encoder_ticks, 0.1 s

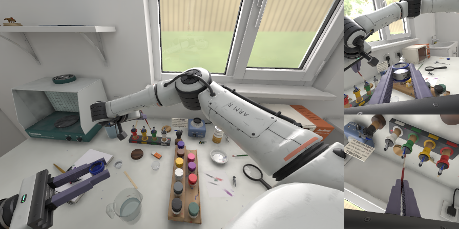R joints 99 9 -118 65 -120 91 -88, 667 -235 204, 45 -67 -59, 63 71 -33, 5. L joints 34 41 -45 102 -45 48 -79, 430 -11 252, 0 -100 0, -100 0 0, 36. Torso joints 334. Base. Head -35 34. Camera 143 -50 581, 68 -47 -56, -57 -82 0
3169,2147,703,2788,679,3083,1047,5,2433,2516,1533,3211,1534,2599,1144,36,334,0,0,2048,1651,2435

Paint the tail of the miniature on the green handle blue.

3107,2011,661,2573,685,3101,900,0,2432,2516,1534,3211,1535,2600,1143,0,334,0,0,2048,1651,2435
